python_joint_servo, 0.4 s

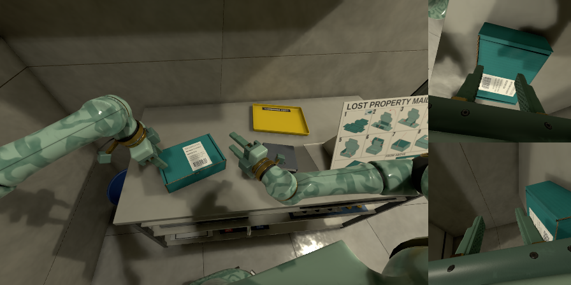R joints 47 60 -86 124 -38 -63 37, 495 -188 157, 95 31 -9, -9 -2 -100, 49. L joints 79 29 -76 99 104 -94 14, 504 53 152, 5 -29 -96, 99 16 0, 50. Torso joints 264. Base. Head -17 50. Camera 171 -22 584, 61 -19 -77, -29 -96 0
right.servo_j([0.815, 1.051, -1.500, 2.170, -0.669, -1.098, 0.637])
right.gripper.move(0.049)
left.servo_j([1.380, 0.505, -1.335, 1.729, 1.816, -1.642, 0.248])
left.gripper.move(0.050)
torso.move(0.264)
base.move(0.000, 0.000, 0.000)
head.move(-0.294, 0.875)

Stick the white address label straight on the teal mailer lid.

right.servo_j([0.815, 1.051, -1.500, 2.171, -0.667, -1.100, 0.635])
left.servo_j([1.395, 0.612, -1.302, 1.791, 1.881, -1.653, 0.203])
